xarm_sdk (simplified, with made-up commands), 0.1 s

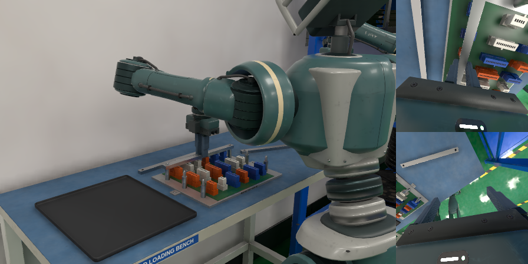R 363 -357 272, -1 0 -100, -12 -99 0, 110. L 433 133 61, 0 0 -100, -97 -26 0, 18. Base. Camera -597 690 483, 85 -45 -29, -46 -89 1
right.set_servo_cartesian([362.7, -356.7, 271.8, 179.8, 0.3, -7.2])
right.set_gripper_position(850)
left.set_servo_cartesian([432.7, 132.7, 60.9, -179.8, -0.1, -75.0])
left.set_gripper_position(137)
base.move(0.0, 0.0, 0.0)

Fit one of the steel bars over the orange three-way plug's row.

right.set_servo_cartesian([362.5, -356.6, 271.6, 179.8, 0.3, -7.2])
left.set_servo_cartesian([432.7, 132.7, 59.9, -179.8, -0.1, -75.0])
left.set_gripper_position(214)
